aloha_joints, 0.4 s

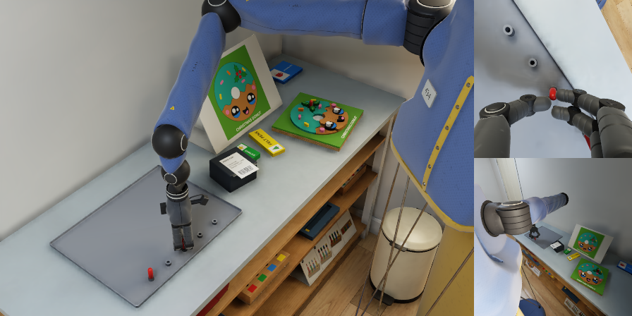R joints 85 36 -113 97 -64 -6 59, 745 -201 43, 0 2 -100, -1 100 2, 3, tips 0 -14 159, 15 13 161, -15 8 159. Torso joints 858. Camera 851 949 1276, -18 -76 -63, -98 22 1
[1.490, 0.624, -1.975, 1.686, -1.111, -0.110, 1.033, 0.02, 0.000, -0.014, 0.159, 0.015, 0.013, 0.161, -0.015, 0.008, 0.159, 0.858]

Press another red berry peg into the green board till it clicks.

[1.519, 0.627, -1.988, 1.704, -1.115, -0.094, 1.048, 0.00, 0.000, -0.009, 0.156, 0.015, 0.008, 0.159, -0.015, 0.007, 0.159, 0.855]
